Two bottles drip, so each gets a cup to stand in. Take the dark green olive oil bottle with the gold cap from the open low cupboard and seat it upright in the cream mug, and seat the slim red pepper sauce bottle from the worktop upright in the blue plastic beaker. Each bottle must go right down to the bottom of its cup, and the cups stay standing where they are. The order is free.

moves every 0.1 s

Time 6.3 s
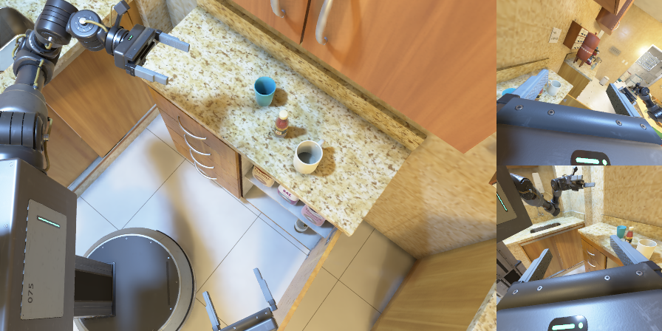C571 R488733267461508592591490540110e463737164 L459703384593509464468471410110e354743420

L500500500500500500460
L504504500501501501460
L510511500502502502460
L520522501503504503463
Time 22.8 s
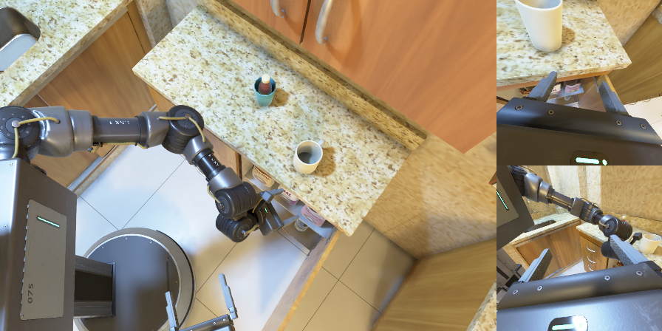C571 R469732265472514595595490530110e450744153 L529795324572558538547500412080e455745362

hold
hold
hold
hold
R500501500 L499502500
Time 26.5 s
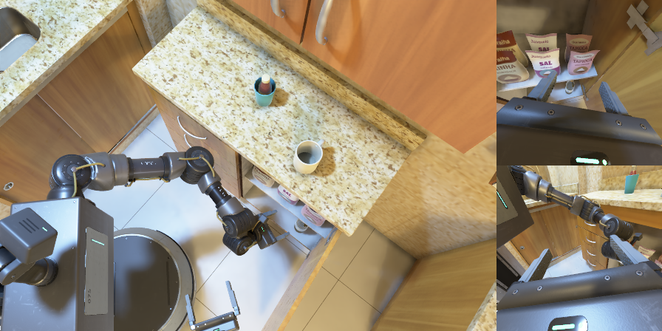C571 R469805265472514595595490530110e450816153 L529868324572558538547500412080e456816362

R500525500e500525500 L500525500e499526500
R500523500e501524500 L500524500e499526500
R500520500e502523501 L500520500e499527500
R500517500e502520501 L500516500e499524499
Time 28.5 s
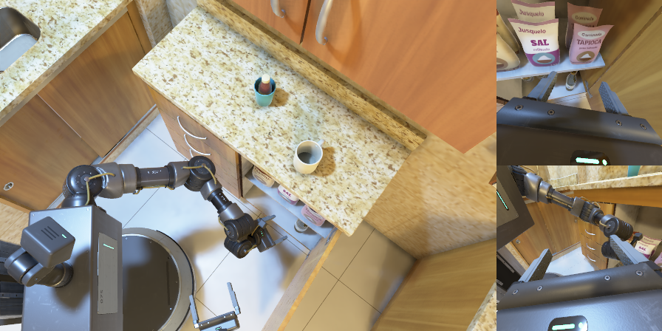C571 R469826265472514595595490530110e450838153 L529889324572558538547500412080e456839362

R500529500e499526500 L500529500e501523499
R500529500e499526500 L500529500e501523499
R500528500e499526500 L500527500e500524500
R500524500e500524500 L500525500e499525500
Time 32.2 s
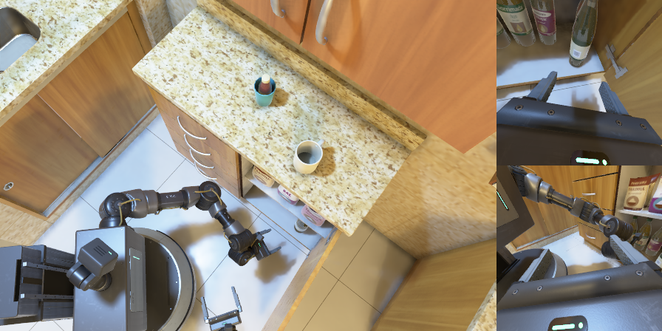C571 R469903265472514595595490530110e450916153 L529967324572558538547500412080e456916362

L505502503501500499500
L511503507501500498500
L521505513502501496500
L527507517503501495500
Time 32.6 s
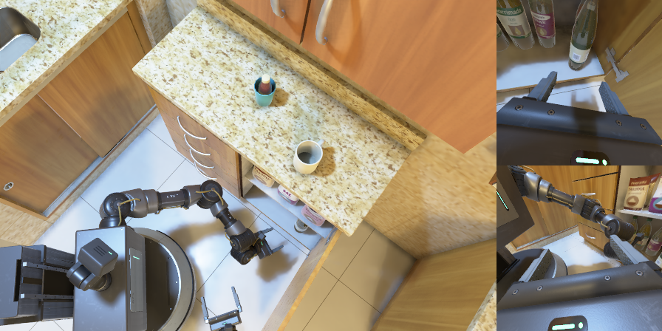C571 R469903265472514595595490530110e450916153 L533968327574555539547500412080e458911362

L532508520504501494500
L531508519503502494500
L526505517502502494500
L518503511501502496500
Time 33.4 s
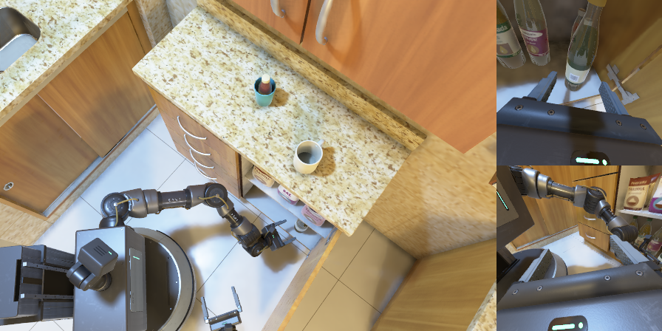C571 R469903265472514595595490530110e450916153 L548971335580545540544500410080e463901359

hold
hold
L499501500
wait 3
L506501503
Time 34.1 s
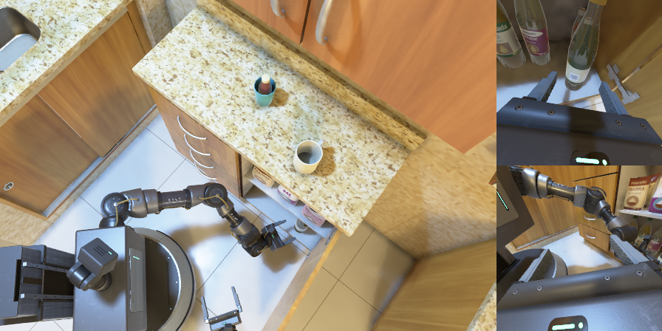C571 R469903265472514595595490530110e450916153 L547971335580545540544500410080e463901359

L513502507
L522502512
L528503514
L528503515
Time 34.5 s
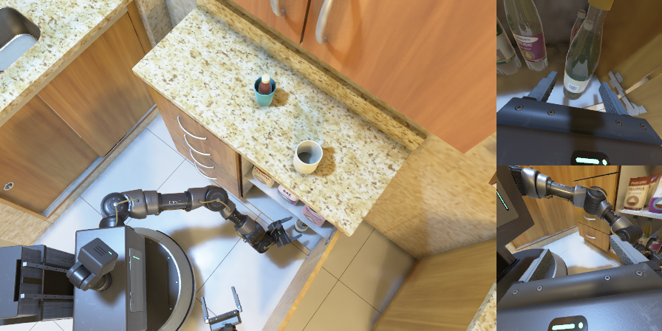C571 R469903265472514595595490530110e450916153 L557972340580545540545500411080e464901356

L525504513
L520503511
L518503509
L517502508
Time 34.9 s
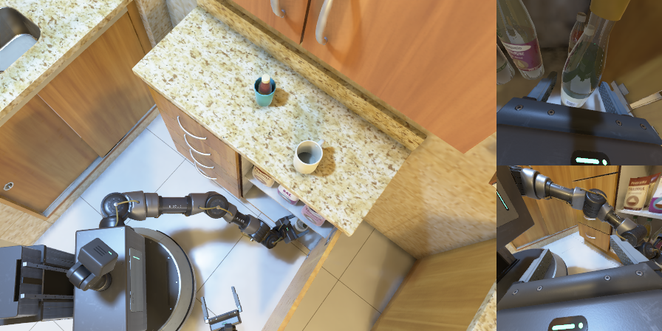C571 R469903265472514595595490530110e450916153 L565974345580545540545500411080e464903349

L514502506
L508501504
hold
hold
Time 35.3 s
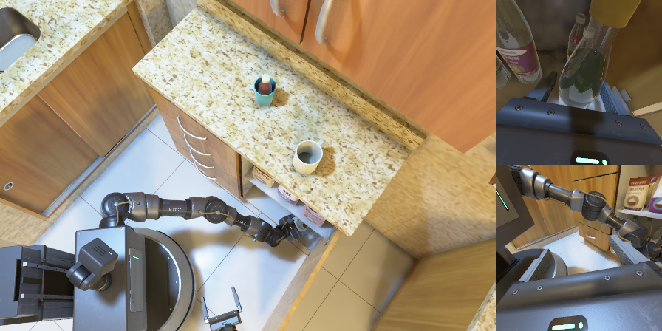C571 R469903265472514595595490530110e450916153 L568974346580545540544500410080e464905345

L500500500500500500460
L501499500500500500460
L500500500500500500460
L500500500500500500460
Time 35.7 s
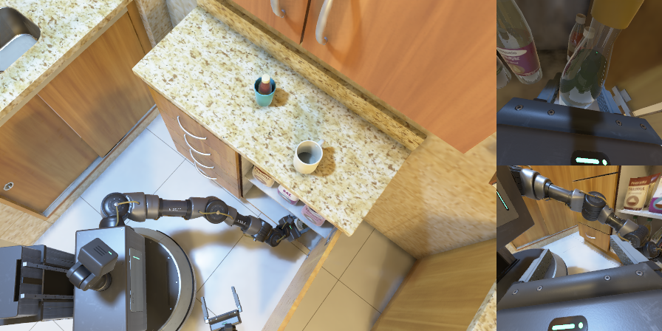C571 R469903265472514595595490530110e450916153 L568974346580545540545500410061e464905345

L500500500500500500490
L500500500500500500490
L500500500500500500490
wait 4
L498492499
L495486496
L485483490
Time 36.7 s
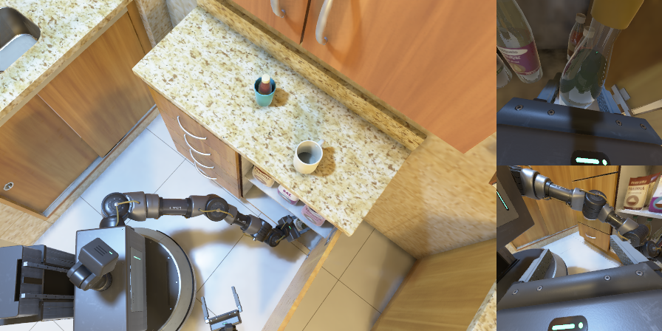C571 R469904265472514595595490530110e450916153 L567974346580546539544500410061e465903348

R499499500 L475484481500502499500
L470484470500506499500
L472483462500510499500
L477481454500514499500
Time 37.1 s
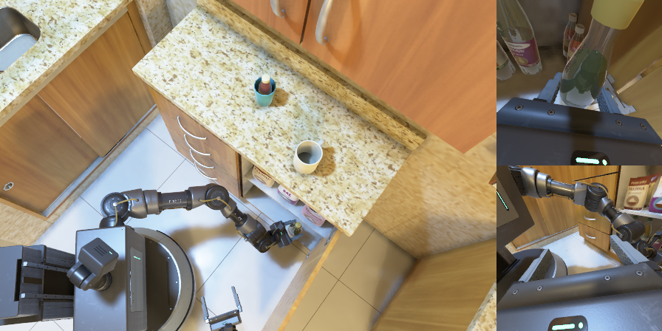C571 R469903265471514595595490530110e450916153 L556968335582546534538500407061e465897357

L480483451500517499500
L483482450500517499500
L484483454500516499500
L487485462500513500500
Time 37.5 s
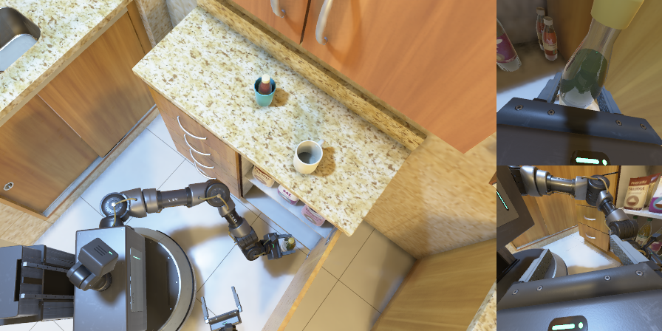C571 R469904265471514595595490530110e450916153 L548963316588546515516500401061e467890358

L492488474500509499500
L496492486
L499495495500502499500
hold
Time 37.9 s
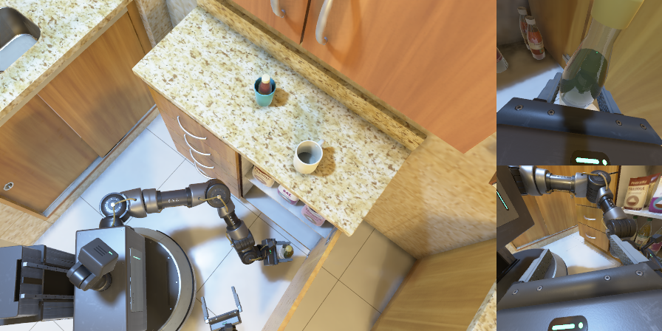C571 R469904265471514595595490530110e450916153 L546960309589545507508500400061e467888357

hold
L499497500
R499499500 L499496500e501496497
R499496500 L499494500e501494497
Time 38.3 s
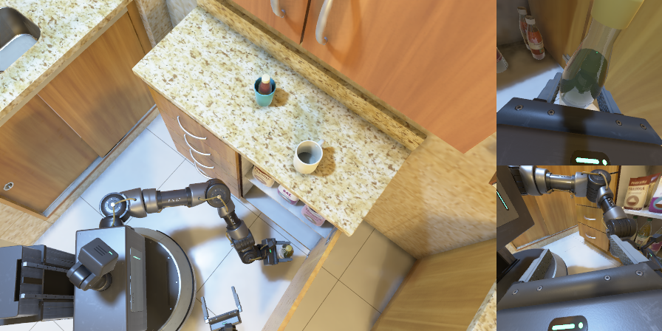C571 R469904265471514595595490530110e450916153 L546960309589545507508500400061e468887357

R500492500e500493500 L500490500e501491499
R500488500e500488500 L500486500e500488500
R499484500e500484500 L500481500e500484500
R499481500e500481500 L499478500e500480500
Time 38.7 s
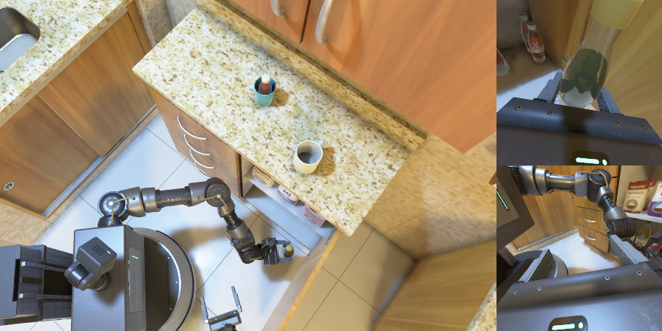C571 R469898265471514595595490530110e450912153 L546955309589545507508500400061e468883357

R499477500e501478500 L499474500e500478501
R500473500e502476501 L500471500e500476502
R500473500e502476501 L500470500e500475502
R499474500e501476501 L500472500e500476501
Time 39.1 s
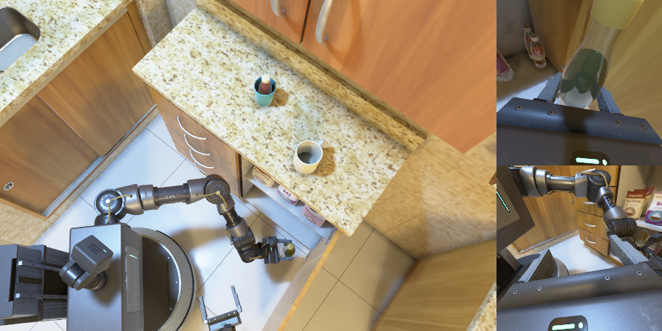C571 R469888265472514595595490530110e451903153 L546945309589545507508500400061e468874358

R499475500e500476500 L499474500e500476500
R499476500e500476500 L499475500e500476500
R500477500e500477500 L499475500e500476500
R500477500e500477500 L499475500e500477500
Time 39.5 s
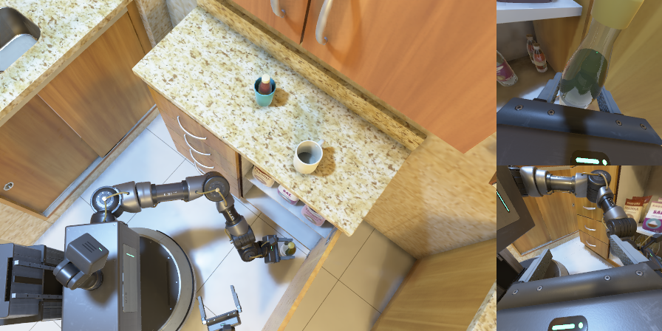C571 R469880265472514595595490530110e451894153 L546937309589545507508500400061e468864358

R499475500e501476500 L500473500e500476500
R499476500e500477500 L499474500e500477500
R499478500e500478500 L499476500e500477500
R500479500e500479500 L499478500e500479500
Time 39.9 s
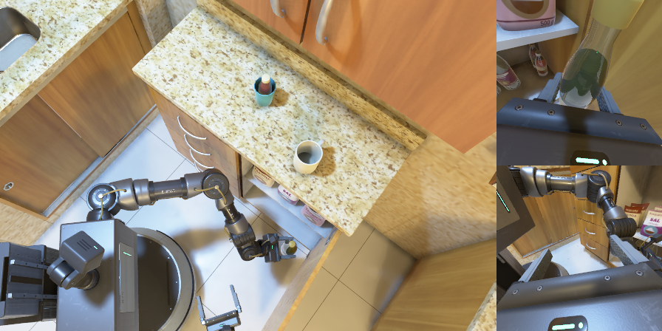C571 R469870265471514595595490530110e451885153 L546927309589545507508500400061e468855358

R499479500e500479500 L500477500e500479500
R499478499e500479500 L500475500e500478500
R499478500e500479500 L499475500e500478500
R500480500e500480501 L499478500e500479500
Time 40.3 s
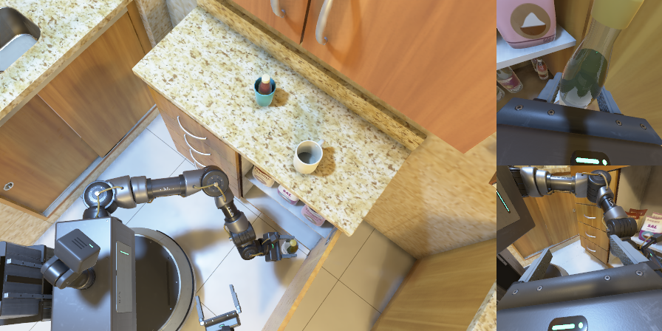C571 R469862265472514595595490530110e451877153 L546919309589545507508500400061e468847358

R500478500e500478501 L499476500e500479500
R499477500e500477500 L499476500e500477500
R499476500500500500500e500477500 L499474500e500476500
R499478500e500478500 L499476500e500477499
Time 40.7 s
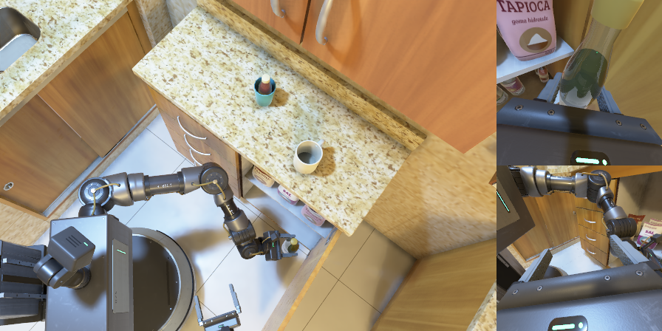C571 R469854265471514595595490530110e451868153 L546911309589545507508500400061e468839358

R500477500e500478500 L500474500e500477500
R499477500e500478500 L500475499e500478500
R499477500e500478500 L499475500e500478500
R499479500e500478500 L499477500e500479500
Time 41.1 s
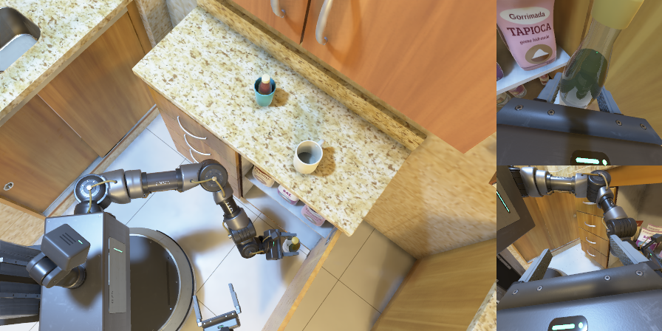C571 R469845265471514595595490530110e451859153 L546902309589545507508500400061e468830358

R499478500e500478500 L499476500e500478501
R499477500e500477500 L499475500e500477500
R499476500e500477500 L499475500e500476500
R499477500e500478500 L499475500e500477500
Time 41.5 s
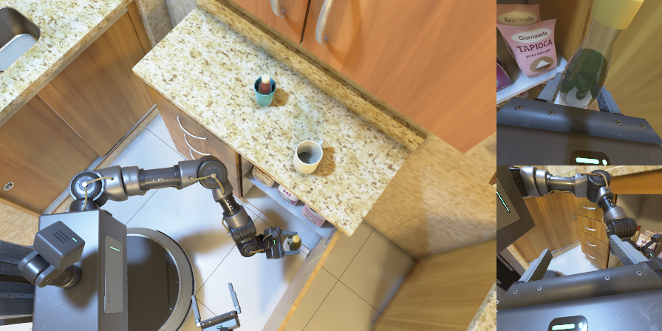C571 R469837265471514595595490530110e451850153 L546894309589545507508500400061e468821358

R499478499e500479500 L499476500e500478500
R499479500e500479500 L499476500e500479501
R499478500e500478500 L500475500e500478500
R500477500e500478500 L499475500e500478500
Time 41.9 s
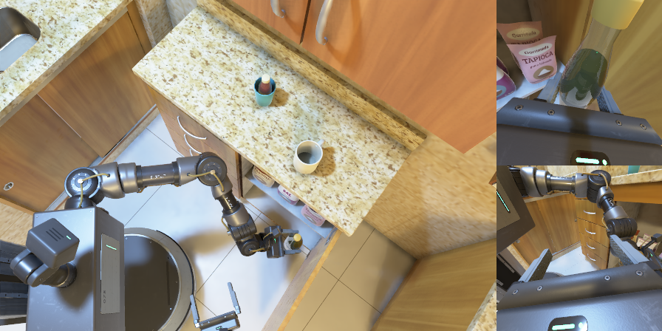C571 R469829265471514595595490530110e451842153 L546885309589545507508500400061e468813358

R499478500e500478500 L499476500e500478500
R499478500e500479500 L499476500e500478500
R499479500e500479500 L499477500e500479499
R499482500e499481500 L499480500e500480499
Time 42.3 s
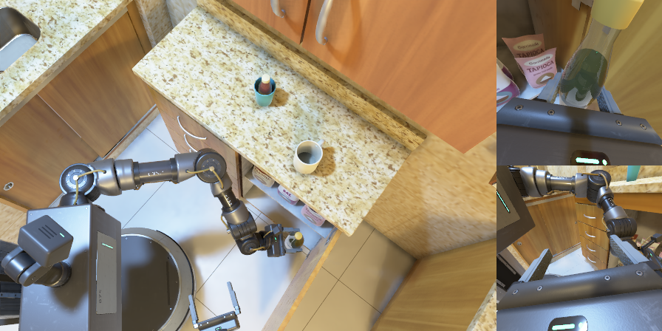C571 R469819265471514595595490530110e451834153 L546876309589545507508500400061e468804358

R499487500e498483500 L499485500e500483498
R499491500e498488500 L499489500e500488498
R500494499 L499492499
hold
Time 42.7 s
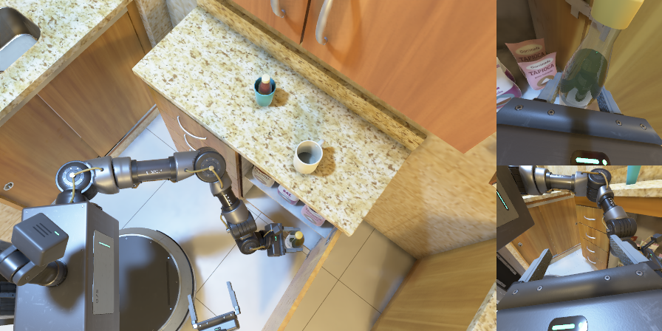C571 R469817265471514595595490530110e450829153 L546873309589545507508500400061e468800357

hold
R499499500
hold
hold
L499489499500503500500
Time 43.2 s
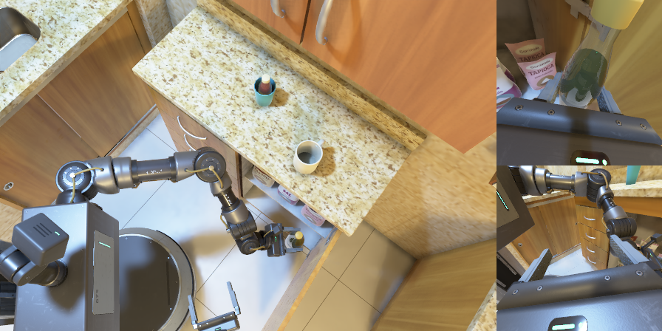C571 R469816265471514595595490530110e450829153 L546873309589545507508500400061e468800357

L498478497500507500500
L497461495500512499500
L495451493501516499500
L495440492500518499500e493454532
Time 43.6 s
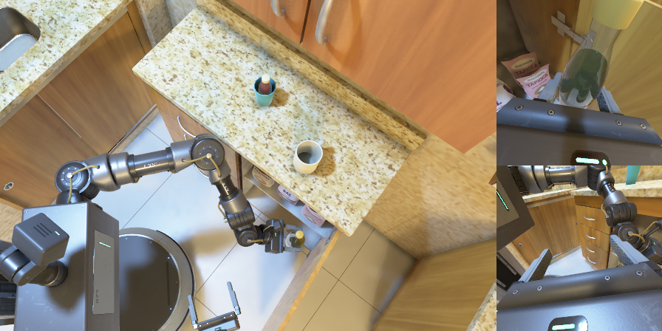C571 R469816265471514595595490530110e450829153 L545859307589545492491500400061e468788363

L494437493500518500500e489458535
L495434495500516499500e486457532
L495434497500514499500e486456525
L495434498500511499500e485456520
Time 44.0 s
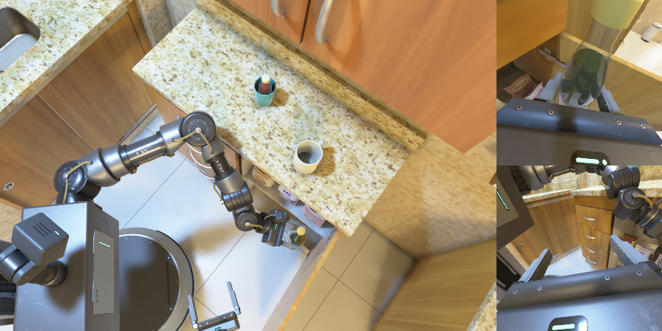C571 R469816265471514595595490530110e450829153 L543838305586546475472500404061e463771375

L495434501500509499500e484458517
L495434504e483458513
L495435507e483459509
L496435508500498499500e483458504
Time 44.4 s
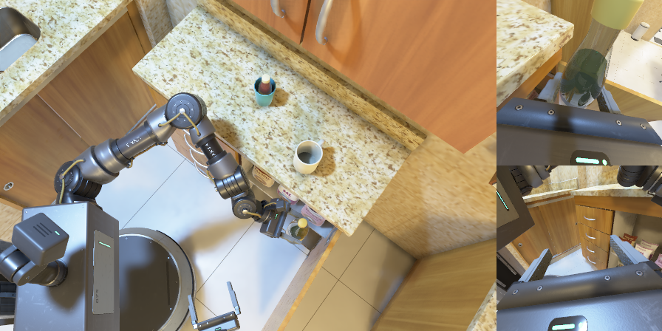C571 R469816265471514595595490530110e450829153 L541811307583545469465500406061e457755380

L497435511500495499500e483459500
L497436514499491499500e483458494
L498436518499487500500
L498437519500485500500
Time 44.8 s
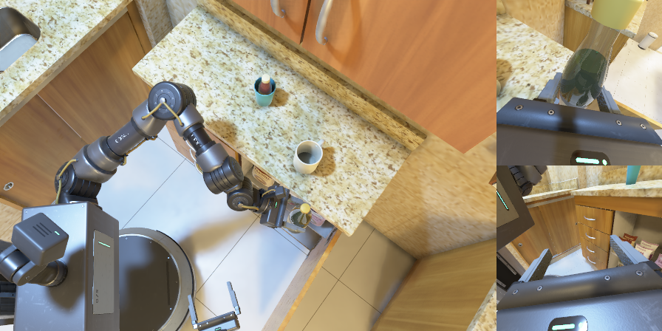C571 R469816265471514595595490530110e450829153 L541787313587546479477500403061e450739379

L498436519500484499500
L497436519500483499500e482461477
L497436520500483499500e482463474
L497437519500483499500e483466472
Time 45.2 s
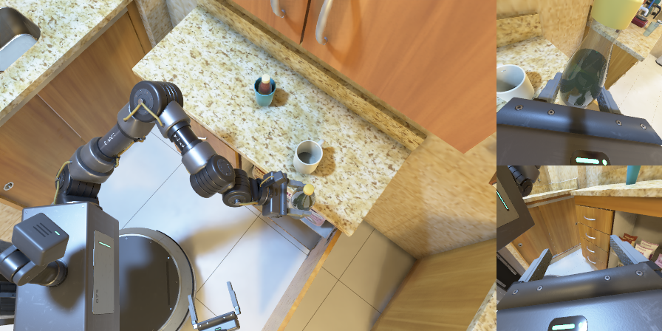C571 R469816265471514595595490530110e450829153 L540764321589546499499500400061e443724372

L498440517500484499500e485471472
L498452513500487499500e489478475
L499465509500490499500e493485480
L499481505500494499500e497492489
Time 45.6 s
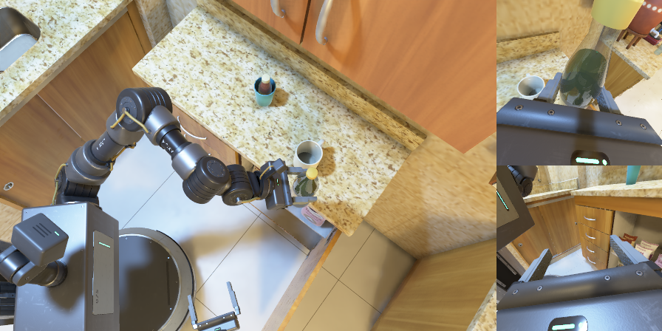C571 R469816265471514595595490530110e450829153 L539748325588546513515500401061e438715362

Le498496495
hold
hold
hold
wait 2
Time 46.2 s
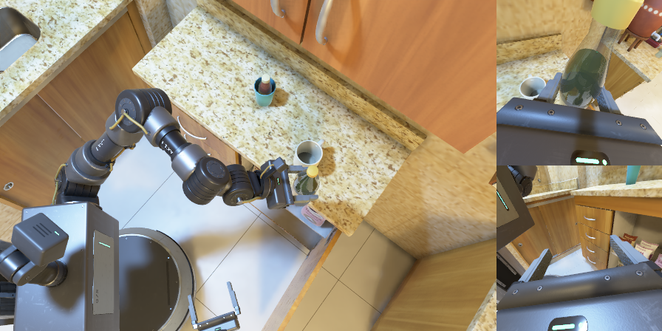C571 R469816265471514595595490530110e450829153 L540747326588545514516500401061e438714361

L498496500
hold
hold
hold
L500498507
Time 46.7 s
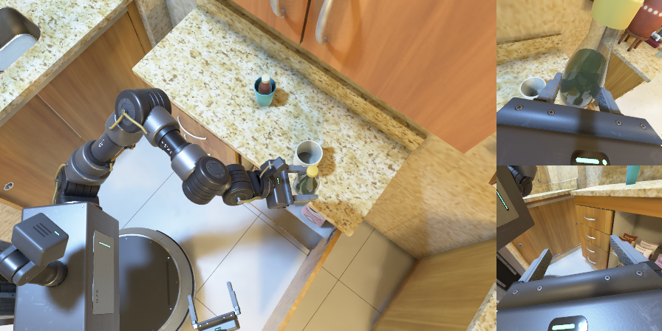C571 R469816265471514595595490530110e450829153 L539747326588545514516500401061e438714361

L503498517
L507498533
L510497544
L511497552
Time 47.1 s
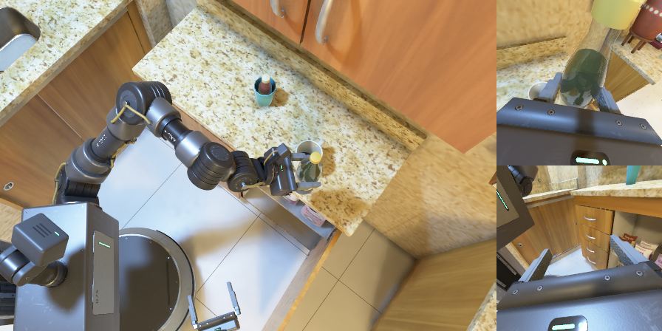C571 R469816265471514595595490530110e450829153 L542747334588545514516500401061e437717369

L512498554
L511502552e494513531
L510508545e495513527
L505516529e498512521
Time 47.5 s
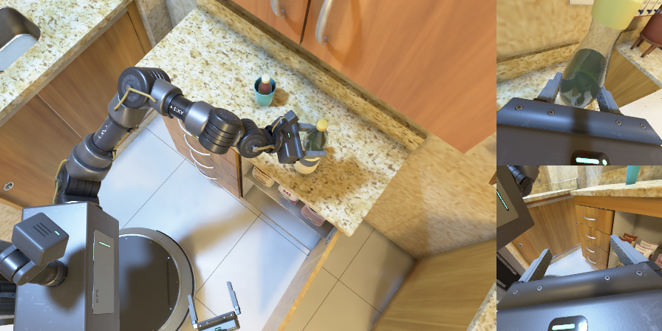C571 R469816265471514595595490530110e450829153 L548749357588545514516500401061e436722381

L502523513e501513515
L499530501e504513511
L499534499e505514510
L498535498e506514509
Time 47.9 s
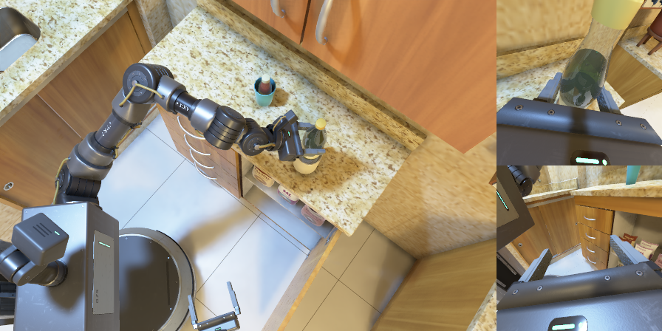C571 R469816265471514595595490530110e450828153 L549761360588545514516500401061e437727386

L498533500e505514508
L498526499e504511506
L498518499e503508504
L498513499e503506503
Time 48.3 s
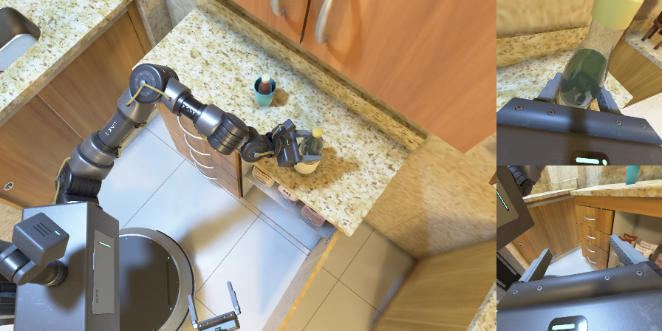C571 R469816265471514595595490530110e450829153 L549772360588545514516500401061e439732388

L498511499e502506503
L499506499e501504502
Le500501501
L499501499
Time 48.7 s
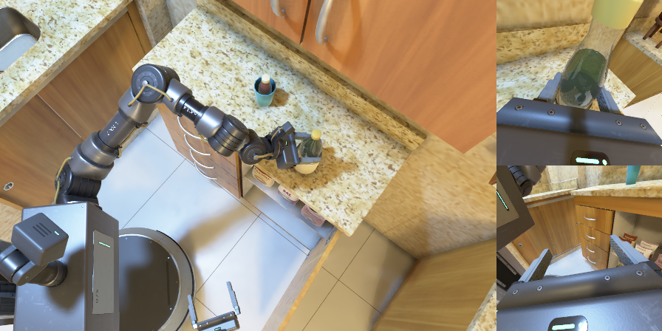C571 R469816265471514595595490530110e450829153 L548775360588545514516500401061e440734389

hold
hold
L499503500500500501531
hold
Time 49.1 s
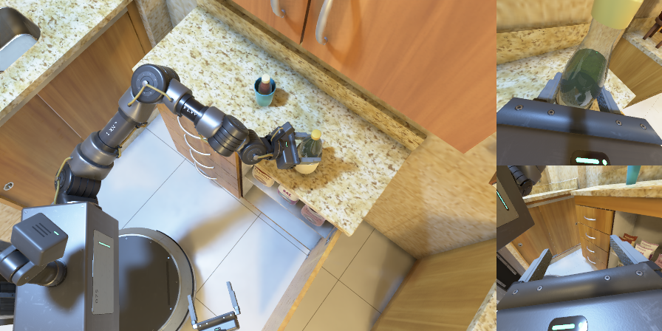C571 R469816265471514595595490530110e450829153 L548775360588545514516500401061e440734389

hold
L500500500
hold
hold
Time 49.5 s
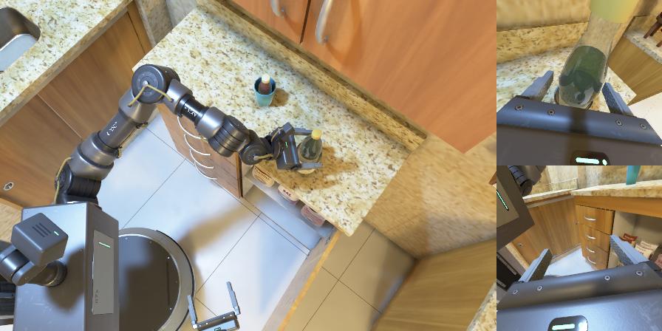C571 R469816265471514595595490530110e450829153 L548776360588545514516500401092e440734389

L496498500
L490494499
L479488497
L468482495
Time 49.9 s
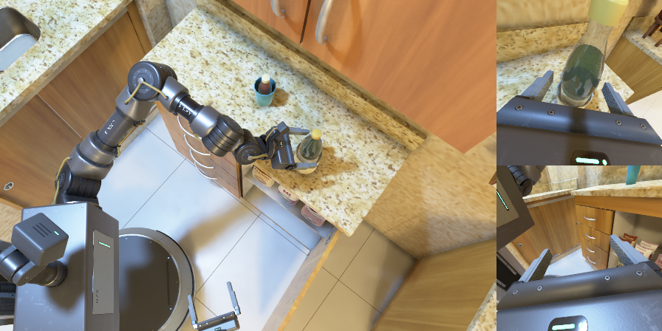C571 R469816265471514595595490530110e450829153 L543773359588545514516500401092e438732390

L459477493e474480508
L454474493e471477507
L453475492500500500500e470477505
L455476492e471479504
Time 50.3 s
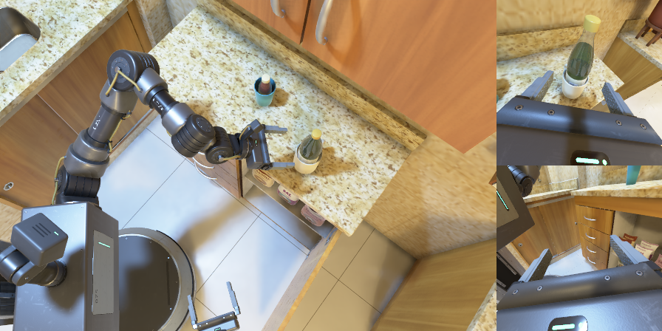C571 R469816265471514595595490530110e450829153 L525764356588545514515500401092e427724393

L462480494e475483502
L472484496e481487501
L483490498e488491500
L492496499
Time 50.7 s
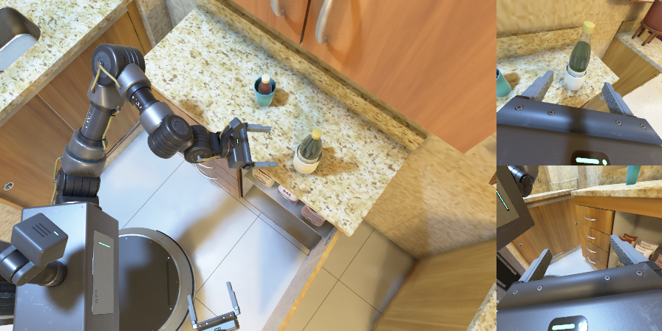C571 R469816265471514595595490530110e450829153 L515758355588545514515500401092e419719394

L498499500
hold
hold
hold
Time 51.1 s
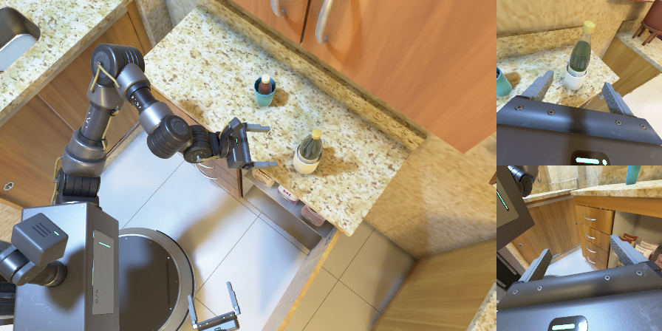C571 R469816265471514595595490530110e450829153 L515758355588545514516500401092e419719394

hold
hold
hold
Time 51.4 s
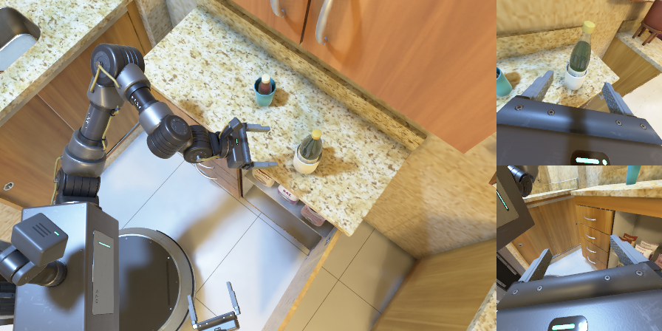C571 R469816265471514595595490530110e450829153 L515758355588545514516500401092e419719394

L500500500
hold
hold
hold
L500500500
done
